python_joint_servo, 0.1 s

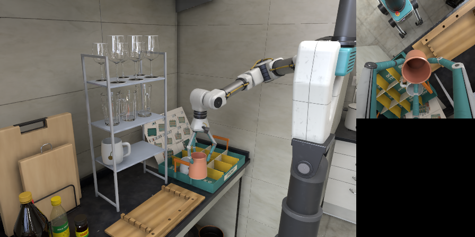R joints 74 39 -103 115 69 -75 55, 485 -100 192, 0 0 -100, 90 43 0, 74, tips 0 -41 198, 38 23 199, -38 23 199. Torso joints 548. Base. Camera -143 823 746, 60 -74 -31, -77 -63 1
arm.servo_j([1.300, 0.672, -1.791, 2.000, 1.200, -1.317, 0.955])
arm.gripper.move(0.074)
arm.move_thumb(0.000, -0.041, 0.198)
arm.move_index(0.038, 0.023, 0.199)
arm.move_middle(-0.038, 0.023, 0.199)
torso.move(0.548)
base.move(0.000, 0.000, 0.000)

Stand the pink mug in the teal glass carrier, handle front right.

arm.servo_j([1.283, 0.725, -1.765, 2.029, 1.194, -1.331, 1.136])
arm.gripper.move(0.059)
arm.move_thumb(0.000, -0.013, 0.192)
arm.move_index(-0.003, 0.002, 0.186)
arm.move_middle(0.003, 0.000, 0.187)
